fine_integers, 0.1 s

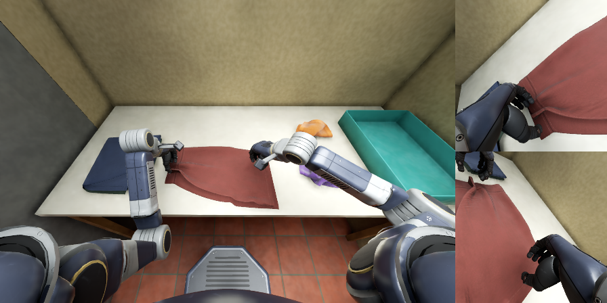R 456 -122 101, 0 0 -100, 88 47 0, 31, tips 15 24 124, 21 70 125, 4 70 125, -12 71 122, -27 72 109. L 466 235 74, -21 0 -98, -98 1 21, 47, tips 15 -16 124, 21 -78 125, 4 -78 126, -12 -78 121, -28 -79 109. Base. Head 0 52. Camera 109 -1 620, 62 0 -79, 0 -100 0
45622,-12196,10092,-16112,-26938,43,3084,1506,2398,12445,2104,6961,12515,410,7002,12527,-1244,7064,12150,-2748,7238,10898,46580,23489,7361,20958,-21225,-2305,4651,1499,-1612,12424,2087,-7772,12500,434,-7754,12551,-1240,-7839,12140,-2773,-7948,10907,0,0,0,-8,9022

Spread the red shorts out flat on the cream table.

45591,-12178,10114,-16109,-26940,41,3077,1485,2397,12412,2102,6979,12518,415,6936,12546,-1248,7036,12154,-2741,7222,10897,46713,24059,6489,21431,-21700,-1428,3915,1491,-1925,12420,2087,-7372,12500,434,-7254,12551,-1240,-7339,12140,-2773,-7348,10908,-16,7,0,-13,9024
